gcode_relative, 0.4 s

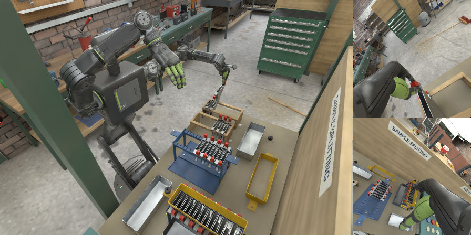R 427 9 625, 0 0 -100, 100 0 0, 96, tips 15 -12 123, 21 106 124, 4 106 125, -13 107 122, -28 104 102. L 360 620 288, 0 0 -100, 7 -100 0, 3, tips 15 -33 125, 16 -57 126, 6 -45 63, -10 -42 56, -22 -41 51. Base. Camera 892 -489 1024, -50 55 -67, 77 64 -5

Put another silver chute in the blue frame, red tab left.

T2 G91 G1 X15.4 Y-71.4 Z35.9 A0.2 B0.0 C-22.2 S0.0
T2 M100 (ring) 0.4 -1.7 -0.7
T2 M100 (little) -0.4 -1.2 -1.5
